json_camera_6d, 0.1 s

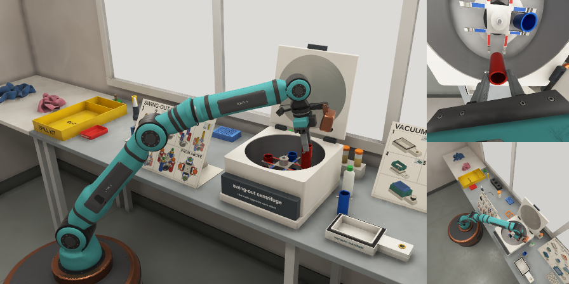R 342 12 1598, 22 91 36, 35 -42 84, 37. Base. Camera 1773, -3 -90 -44
{"arm": {"position": [0.342, 0.012, 1.598], "rotation": [-0.909, 0.059, 0.413, 0.353, -0.419, 0.836], "gripper": 0.037}, "base": [0.000, 0.000, 0.000]}

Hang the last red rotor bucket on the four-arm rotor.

{"arm": {"position": [0.342, 0.017, 1.601], "rotation": [-0.909, 0.059, 0.413, 0.353, -0.419, 0.836], "gripper": 0.027}, "base": [0.000, 0.000, 0.000]}
